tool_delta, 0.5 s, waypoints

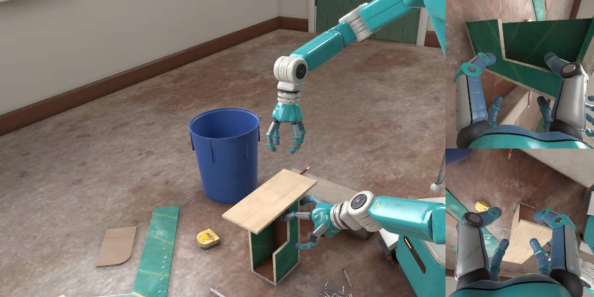R 125 589 1059, -11 98 -18, 42 -12 -90, 66, tips 0 -45 124, 37 0 124, 0 35 123, -36 0 124. L 140 720 873, -60 57 56, -78 -58 -24, 99, tips 0 57 124, 56 0 123, 0 -56 123, -56 0 123. Camera 885, -4 48 88, 100 9 0

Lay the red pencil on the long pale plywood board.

R582417516494488526471t500515498i482500497m500485497r517500497 L503501441500500500501t500500500i501500500m500499500r499500500
